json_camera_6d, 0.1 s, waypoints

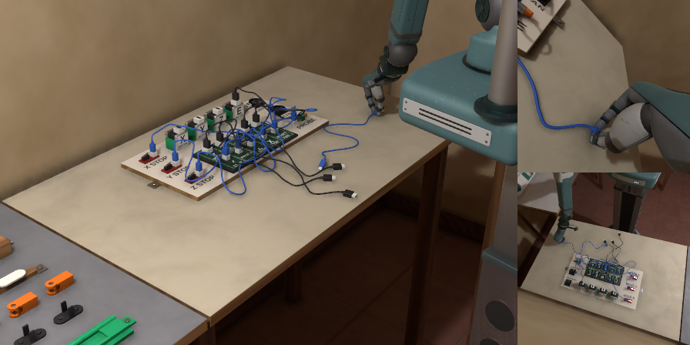R 314 -169 2044, 15 83 54, -41 -45 79, 1, tips 15 34 125, 16 56 125, 6 44 70. Base. Camera 867, -1 -87 -49
{"arm": {"position": [0.314, -0.169, 2.044], "rotation": [-0.899, 0.342, -0.272, -0.411, -0.447, 0.794], "gripper": 0.001, "thumb": [0.015, 0.034, 0.125], "index": [0.016, 0.056, 0.125], "middle": [0.006, 0.044, 0.070]}, "base": [0.000, 0.000, 0.000]}

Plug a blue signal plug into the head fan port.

{"arm": {"position": [0.314, -0.170, 2.042], "rotation": [-0.900, 0.343, -0.270, -0.410, -0.447, 0.795], "gripper": 0.000, "thumb": [0.017, 0.047, 0.121], "index": [0.018, 0.045, 0.122], "middle": [0.006, 0.044, 0.067]}, "base": [0.000, 0.000, -0.001]}
